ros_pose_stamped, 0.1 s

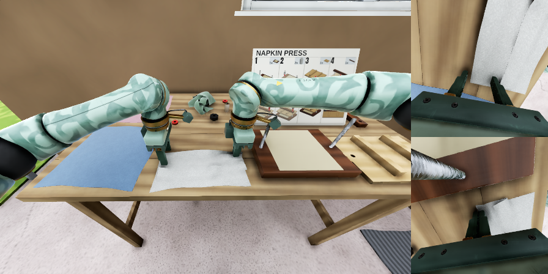R 556 -123 14, -1 0 -100, -100 3 1, 2. L 557 113 16, 0 0 -100, -100 3 0, 52. Base. Head -3 41. Camera 246 -4 360, 75 -4 -66, -5 -100 0
right_pose: {position: {x: 0.5555, y: -0.1230, z: 0.0137}, orientation: {x: 0.695, y: -0.719, z: -0.002, w: 0.004}}
right_gripper: {position: 0.0021}
left_pose: {position: {x: 0.5568, y: 0.1125, z: 0.0156}, orientation: {x: 0.698, y: -0.716, z: -0.002, w: 0.001}}
left_gripper: {position: 0.0522}
base: {forward: 0.0000, left: 0.0000, turn_left: 0.000}
head: {pan: -0.050, tilt: 0.721}

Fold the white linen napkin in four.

right_pose: {position: {x: 0.5560, y: -0.1235, z: 0.0110}, orientation: {x: 0.695, y: -0.719, z: -0.001, w: 0.004}}
right_gripper: {position: 0.0000}
left_pose: {position: {x: 0.5574, y: 0.1115, z: 0.0130}, orientation: {x: 0.698, y: -0.716, z: -0.002, w: 0.001}}
